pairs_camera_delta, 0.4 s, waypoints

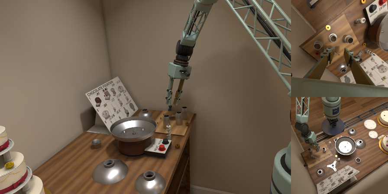R 170 28 1404, -17 93 32, -89 -1 -45, 42. Camera 665, -7 -94 -33

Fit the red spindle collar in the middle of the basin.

position x=+72 y=+17 z=+132 rotation rx=+9.2 ry=+9.1 rz=-6.8
